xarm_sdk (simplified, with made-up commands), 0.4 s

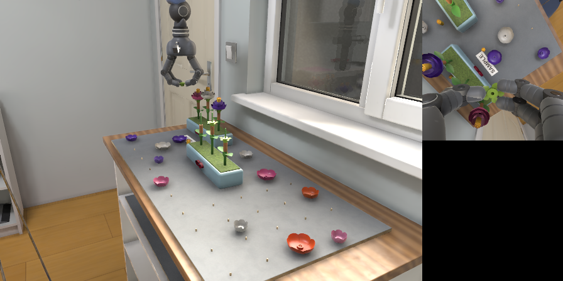R 757 214 226, 0 1 -100, -75 66 0, 16, tips 0 -22 158, 15 16 160, -15 16 160. Base. Camera 262 -943 469, 44 83 -35, 88 -47 0
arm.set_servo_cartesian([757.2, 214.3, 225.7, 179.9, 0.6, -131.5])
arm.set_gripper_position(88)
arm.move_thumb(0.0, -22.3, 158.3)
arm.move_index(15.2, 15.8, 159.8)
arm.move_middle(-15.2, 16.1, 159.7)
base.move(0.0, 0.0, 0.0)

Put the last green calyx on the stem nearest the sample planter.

arm.set_servo_cartesian([748.5, 145.1, 256.4, 180.0, -0.1, -115.0])
arm.set_gripper_position(5)
arm.move_thumb(0.0, -19.8, 157.1)
arm.move_index(15.2, 13.4, 158.8)
arm.move_middle(-15.2, 14.5, 159.0)
